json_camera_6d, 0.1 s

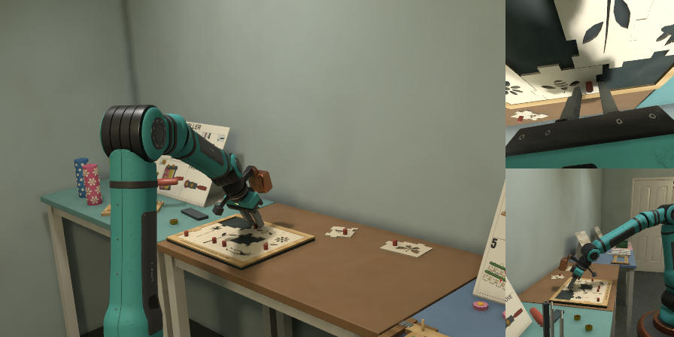R 8 167 2026, 39 73 56, -74 -11 67, 32. Camera 1466, -7 -97 -24
{"arm": {"position": [0.008, 0.167, 2.026], "rotation": [-0.547, 0.673, -0.497, -0.739, -0.108, 0.665], "gripper": 0.032}}

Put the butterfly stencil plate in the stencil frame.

{"arm": {"position": [0.022, 0.149, 2.014], "rotation": [-0.577, 0.674, -0.462, -0.702, -0.120, 0.702], "gripper": 0.032}}
